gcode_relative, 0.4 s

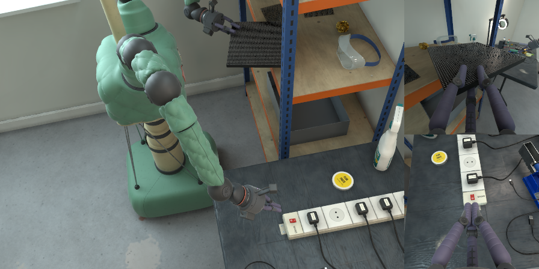R 407 -725 141, 71 -7 -71, 27 -89 36, 2. L 424 30 265, 64 -77 1, -67 -55 50, 24. Camera 228 -1363 1474, -1 60 -80, 98 -15 -12

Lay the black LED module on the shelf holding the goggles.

T1 G91 G1 X-0.1 Y0.0 Z0.0 A0.0 B0.0 C0.0 S0.2
T2 G91 G1 X71.9 Y-24.0 Z-20.5 A0.3 B1.5 C13.2 S0.0
